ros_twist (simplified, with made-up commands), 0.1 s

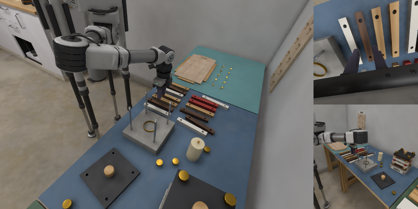R 544 111 86, 0 0 -100, -28 96 0, 31. Base. Camera 985 -347 613, -52 51 -69, 66 75 6

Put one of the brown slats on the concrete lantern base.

twist: {linear: {x: 0.000, y: 0.005, z: -0.092}, angular: {x: -0.04, y: -0.02, z: 0.05}}
gripper: {position: 0.031}
cmd_vel: {linear: {x: 0.000, y: 0.000}, angular: {z: 0.00}}
